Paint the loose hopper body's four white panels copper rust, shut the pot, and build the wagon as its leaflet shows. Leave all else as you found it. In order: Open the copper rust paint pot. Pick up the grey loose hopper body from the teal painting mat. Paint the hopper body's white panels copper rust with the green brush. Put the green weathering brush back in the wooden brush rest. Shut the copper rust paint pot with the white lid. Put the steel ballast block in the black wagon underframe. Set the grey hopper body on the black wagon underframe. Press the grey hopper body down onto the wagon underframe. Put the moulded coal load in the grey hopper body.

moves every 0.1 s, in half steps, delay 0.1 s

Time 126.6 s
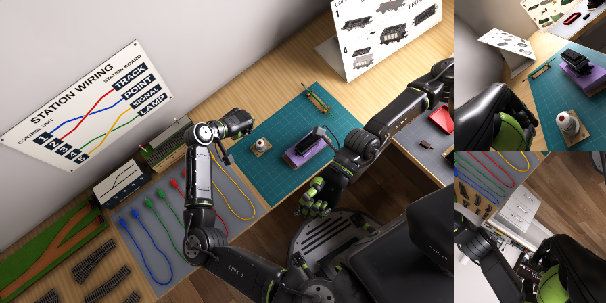C569 R511697282434459437480590462012t517528606i517566608m506543574r490540566l479539559e611699361 L478744354519597514422523441000t521456580i518454624m506457574r490460566l478461560e454703262

R495462510464512497500
R495464512464510497500
R497466514464510495500
R496468516464510495500
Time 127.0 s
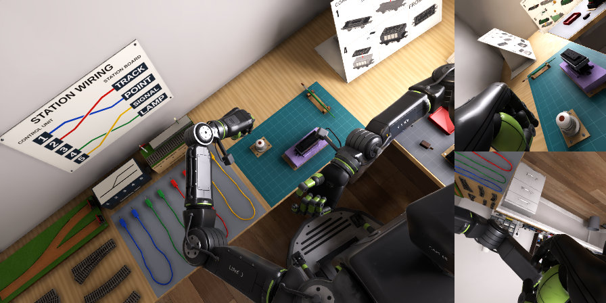C569 R509689285428447456479578441012t517528606i517566608m506543574r490540566l479539559e613703360 L478744354519597514422523441000t521456580i518454624m506457574r490460566l478461560e454703262

R496466518466510495500
R496468522464508495500
R498470522464508495500
R498472524464510495500
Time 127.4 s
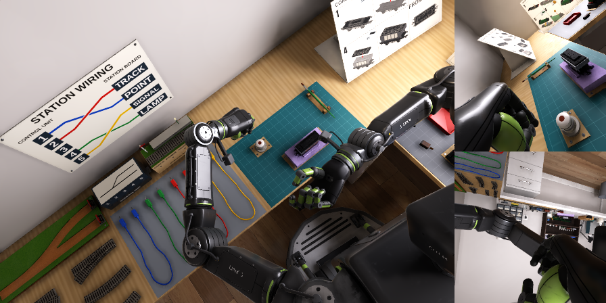C569 R507681292422441478478558422012t517528606i517566608m506543574r490540566l479539559e615705358 L478744354519597514422523441000t521456580i518454624m506457574r490460566l478461560e454703262

R500474526464510495500
R500476526464508497500
R499478528464508497500
R500482524470508497500
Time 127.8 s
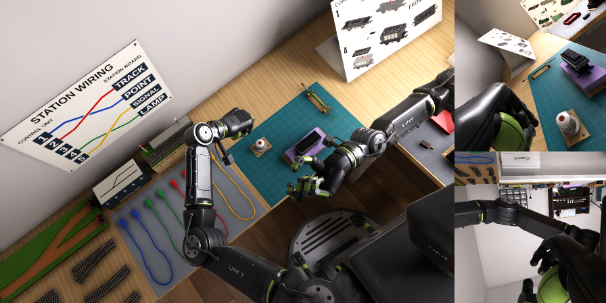C569 R506677298419442497475539412012t517528606i517566608m506543574r490540566l479539559e616706358 L478744354519597514422523441000t521456580i518454624m506457574r490460566l478461560e454703262

R501490512484504498500
hold
hold
R502498498500500500500
